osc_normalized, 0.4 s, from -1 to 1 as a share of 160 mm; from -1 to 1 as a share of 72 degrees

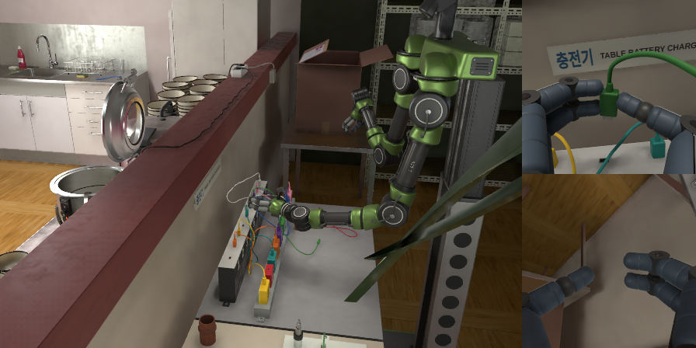R 300 -660 337, 37 -19 -91, 64 76 10, 29, tips 0 -23 130, 12 22 131, -12 22 131. L 688 62 262, 98 -3 19, 1 -98 -20, 11, tips 0 15 128, 12 -14 130, -12 -14 130. Base. Camera 362 1750 1097, 15 -91 -39, -99 -17 1

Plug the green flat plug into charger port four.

[0.000, 0.000, 0.000, 0.000, 0.000, 0.000, 0.55, 0.000, 0.000, 0.000, 0.000, 0.000, 0.000, 0.000, 0.000, 0.000, 0.097, 0.072, -0.265, -0.083, 0.093, 0.077, 1.00, 0.000, 0.000, 0.000, 0.000, 0.000, 0.000, 0.000, 0.000, 0.000, 0.000, 0.000, 0.000]
